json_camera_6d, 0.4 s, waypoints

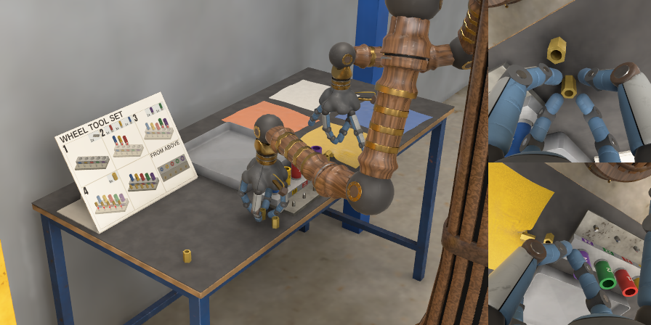R 302 -78 2358, 1 88 47, -82 28 -51, 0, tips 0 -9 178, 133 0 168, 0 8 178, -131 0 169. L 53 141 2150, -5 83 56, -33 52 -79, 37, tips 0 30 179, 28 0 179, 0 -27 178, -27 0 179. Base. Camera 1166, 0 -88 -47
{"right": {"position": [0.302, -0.078, 2.358], "rotation": [0.575, 0.381, -0.724, -0.818, 0.276, -0.505], "gripper": 0.000, "thumb": [0.000, -0.009, 0.178], "index": [0.133, 0.000, 0.168], "middle": [0.000, 0.008, 0.178], "ring": [-0.131, 0.000, 0.169]}, "left": {"position": [0.053, 0.141, 2.150], "rotation": [0.941, 0.228, -0.249, -0.334, 0.515, -0.789], "gripper": 0.037, "thumb": [0.000, 0.030, 0.179], "index": [0.028, 0.000, 0.179], "middle": [0.000, -0.027, 0.178], "ring": [-0.027, 0.000, 0.179]}, "base": [0.000, 0.000, 0.000]}

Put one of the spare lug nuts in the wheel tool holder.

{"right": {"position": [0.301, -0.078, 2.358], "rotation": [0.575, 0.381, -0.724, -0.818, 0.276, -0.505], "gripper": 0.000, "thumb": [0.000, -0.006, 0.178], "index": [0.138, 0.000, 0.165], "middle": [0.000, 0.005, 0.176], "ring": [-0.132, 0.000, 0.168]}, "left": {"position": [0.054, 0.142, 2.149], "rotation": [0.940, 0.250, -0.233, -0.335, 0.538, -0.774], "gripper": 0.037, "thumb": [0.000, 0.030, 0.179], "index": [0.027, 0.000, 0.179], "middle": [0.000, -0.027, 0.178], "ring": [-0.027, 0.000, 0.179]}, "base": [0.000, 0.000, 0.000]}
